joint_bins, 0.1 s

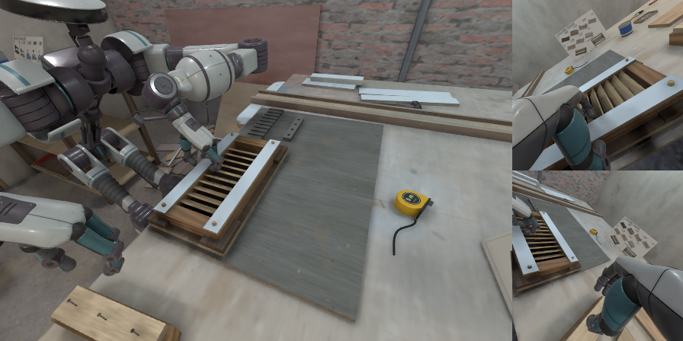R joints 128 85 -73 113 98 -69 -3, 656 -438 184, 0 0 -100, 86 51 0, 53, tips 21 21 153, 30 94 155, 6 95 155. L joints 126 28 -87 132 56 -100 102, 583 -57 62, -2 -2 -100, -100 -3 2, 32, tips 24 -22 134, 25 -94 135, 8 -56 85. Torso joints 261. Base. Camera 1013 -480 525, -38 66 -65, 89 44 -8

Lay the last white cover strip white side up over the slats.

128 128 128 128 128 128 128 113 128 128 128 128 128 128 128 128 128 130 128 131 128 131 127 127 65 128 128 128 128 128 128 128 128 130 128 128 128 128
